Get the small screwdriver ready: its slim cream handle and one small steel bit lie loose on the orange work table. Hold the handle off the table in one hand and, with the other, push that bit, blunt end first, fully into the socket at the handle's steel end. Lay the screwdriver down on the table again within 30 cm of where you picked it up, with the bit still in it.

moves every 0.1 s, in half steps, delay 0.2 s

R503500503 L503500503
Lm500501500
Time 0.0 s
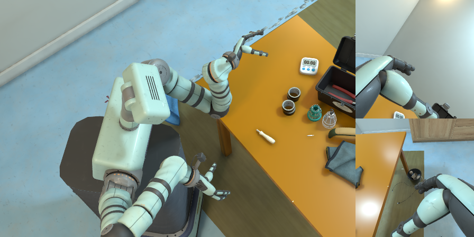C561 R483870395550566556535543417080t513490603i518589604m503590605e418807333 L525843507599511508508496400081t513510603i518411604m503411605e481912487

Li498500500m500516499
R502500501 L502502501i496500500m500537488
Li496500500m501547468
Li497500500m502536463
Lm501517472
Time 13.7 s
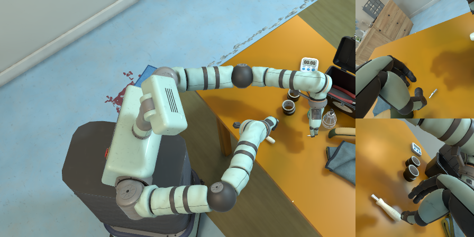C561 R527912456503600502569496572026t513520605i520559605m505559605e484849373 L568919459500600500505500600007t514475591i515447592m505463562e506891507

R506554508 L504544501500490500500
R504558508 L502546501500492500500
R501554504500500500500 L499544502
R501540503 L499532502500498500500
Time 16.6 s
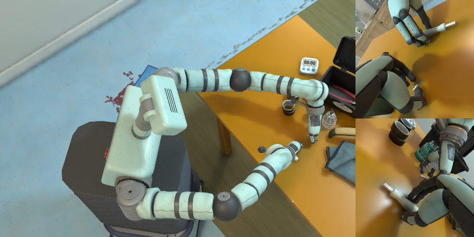C561 R548930439502600502571497570026t512520604i520559605m505559605e487862370 L569933459500600500498500600007t515475591i515446592m505463562e504898507

Ri500495500m500495500 Li501506500
Rt500505500i500494500m500495500 Li500505500
Ri500495500m500495500 Lt500498500i500505500
Rt500505500i500494500m500495500 Lt500498500i500505500
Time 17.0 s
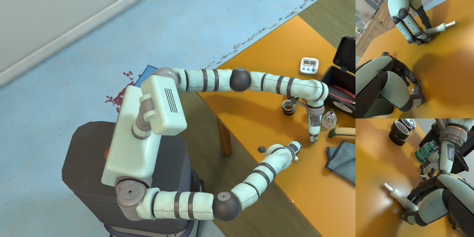C561 R548930439502600502571497570019t512521604i520553606m505553605e487862370 L568934459500600500498500600000t515470591i516452592m505463562e504898507

R501506503t500505500i500494500m500495500 Lt500497500
Rt500501500i500494500m500500499 Lt500496500
Rt501504499i500498499m500498499 Lt500500499
Rt501509498i499497498m500497498 Lt501498498i501503498m500500498
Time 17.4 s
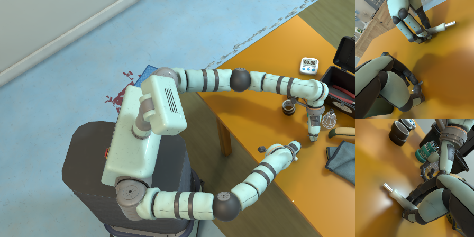C561 R548930439502600502571497571013t512523605i520548606m505549606e487862370 L568933459500600500498500600000t515468591i516456592m505464562e504898507

Lt501497497i501504497m500500497
Rt501510498i499496499m500496499 Li501504498
R501502503i499496499 L501498503500498500500t500496498m500500497
R501494503 L501490503
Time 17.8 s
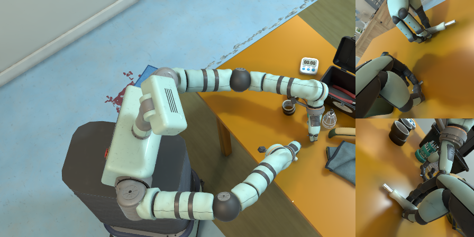C561 R548930439502600502571497570012t512523605i520547606m506549605e487862370 L569934459500600500498500600000t515468590i516456591m505463560e504898507

R501488503 L499482502m500500497
R499486502 L497478501
R497490501 L497482501
L499490502m500500498
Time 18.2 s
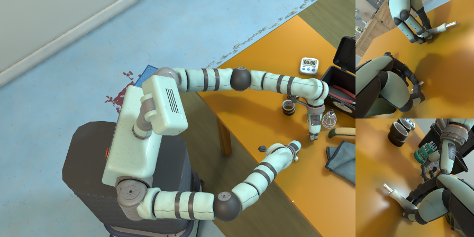C561 R548928439502600502571497571012t512524605i520547606m506549606e487861370 L569931459500600500497500600000t515468590i516457592m505463557e504898508

hold
hold
Lm500499498
hold
hold
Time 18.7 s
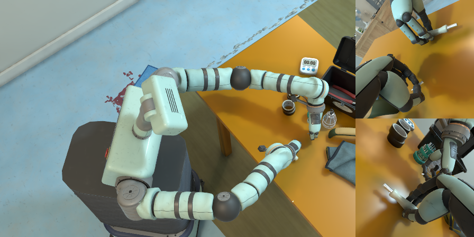C561 R548927439502600503571497570012t512524605i520547606m506549606e487860369 L569929459500600500497500600000t515468590i516457592m505462554e504897508

L497498501
hold
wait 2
R497492501500508500500t502513496i499494497m499494497 L495486503501500498500t501494498i501506496
R496482501500518500500t502514496i499493497m499493497 L491470503i501507495
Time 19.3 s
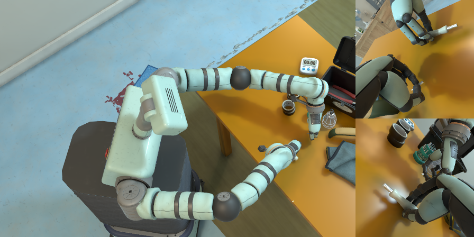C561 R548928439502600503571497570012t512524605i520547606m506549606e487860369 L568929459500600500497500600000t515468590i516457592m505462553e504897508

R492466506500528500500t502515496m499492497e492458504 L486452504501498498500t501493497
R489458509500534500500 L482442504499496496500m500500499
R491464509506530508500i498493498 L481444506500494494500i500508495
R493476508515526518500 L480452508503492492500
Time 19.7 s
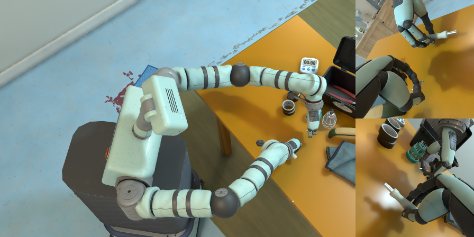C561 R547923439502600503581497558011t513524605i521547605m505549606e486855371 L566922459502600501495499600000t515468590i518457592m505462553e504896511

R496484505518524521500 L483464507503488491500
R498486506520522522500 L485472506503484486500
R497486508520522522500 L483472507503484484500
R495484509520522522500 L480470510503484484500
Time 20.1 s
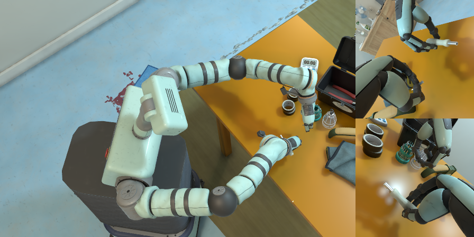C561 R545917441490598516592503539011t513524605i520547606m505548606e485852370 L562911460511599504486498599000t515468590i517457592m505462553e502894521

R495484509520522523500 L479466512503484484500
R495482509520522523500 L479464512503484484500
R493482508520522522500 L480464510503484484500
R492482510520522522500 L480464510503482484500
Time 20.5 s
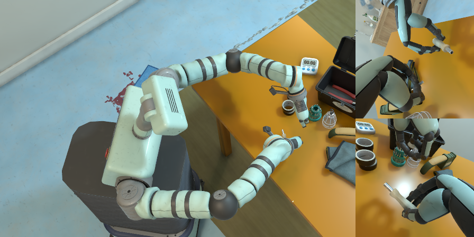C561 R544913443477591534596515524011t513524605i520547606m505548606e485854368 L558904463523597509473497596000t515468590i517457592m505462553e499893528

R492482510520522522500 L480466510503482484500
R492484510520522522500 L480470510503484484500
R492484510520522522500 L483474507503484484500
R492484510518522521500 L485480506503484484500
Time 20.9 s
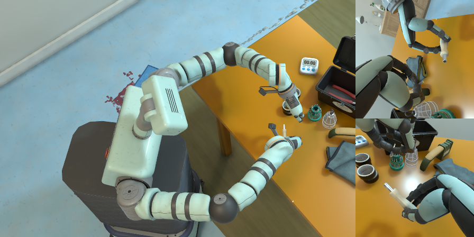C561 R542909446470580552595528511011t513524605i520547606m505548606e485855366 L554896465533593515460499592000t515468590i517457592m505462553e497890534

R495484509516520520500 L484480505504486489500
R495486509515516518500 L479482506503490491500
R496490507513512513500 L479492499503492492500
R496492505509510509500 L484504497502494494500
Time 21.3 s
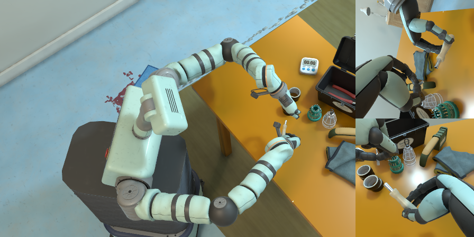C561 R541906447468569565591541502011t513524605i520547606m505548606e485856364 L551892465540589521451501587000t515468590i517457592m505462553e496887536

Rt500515496i498492497 L492506497
hold
hold
L499500502
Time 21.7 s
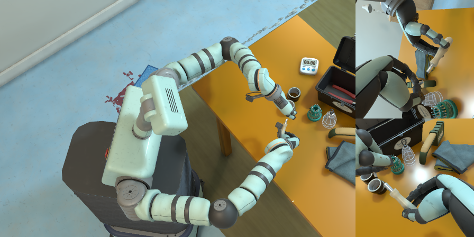C561 R540905448468563571589546499011t512524605i520547606m505548606e485856363 L548893465542587524448502586000t515468590i517457592m505462553e496887536

L497500501501498498500t501492496i501509493
L494504494503492491500t502487493i502514489m500500501
L491508489504490482500t503486492i503515488
L492504491503494486500t502485492
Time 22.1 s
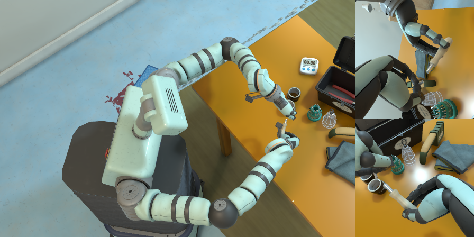C561 R540905448468563571589546499011t512524605i520547606m505548606e485856363 L548893464543587525447502585000t515468590i517457592m505462553e496887536

hold
Lm500500499
hold
hold
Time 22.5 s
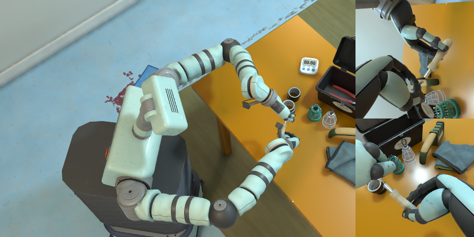C561 R540905448468563571589546499011t512524605i520547606m505548606e485856363 L547894463549583528444505583000t515467590i516457592m505462553e496888535

L495500503504498493500
L493498502508496488500
L495498503507498492500
hold
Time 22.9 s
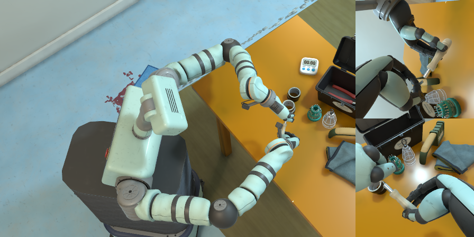C561 R540905448468563571589546499011t512524605i520547606m505548606e485856363 L546893463552579531443505582000t515467590i516457592m505462552e497888535

hold
hold
hold
L499502497
L499504496501500498500
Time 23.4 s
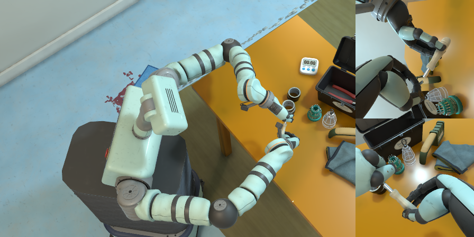C561 R540905448468563571589546499011t512524605i520547606m505548606e485856363 L546893463553578532443504582000t515467590i516457592m505462552e497888535

L499504497
L499504497
hold
L500500500
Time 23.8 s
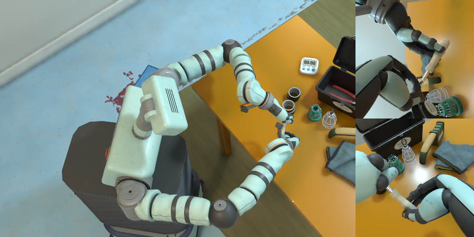C561 R540905448468563571589546499011t512524605i520547606m505548606e485856363 L546894462554578533443505582000t515467590i516457592m505462552e497888534

L503498499496496499500
L504498499493492496500
L502498501488486492500
L499500502484480491500i504516487
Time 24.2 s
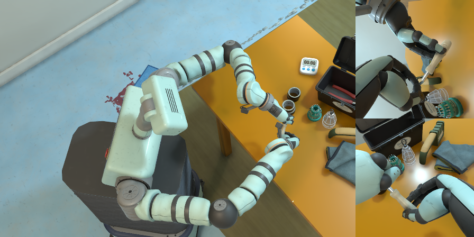C561 R540905448468563571589546499011t512524605i520547606m505548606e485856363 L547894461554578532441507580000t515467590i516457592m505462552e497889533

L497500503481480487500
L496500505480482485500
L496502505479492482500
L496504505478502478500
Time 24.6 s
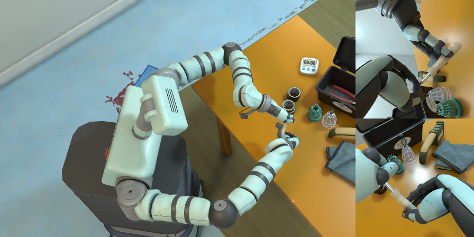C561 R540905448468563571589546499011t512524605i520547606m505548606e485856363 L546894461556577530431524569000t515467591i516457592m505462552e496892533

L496504505481510475500
L496502505485516476500
L497500503491512484500
hold
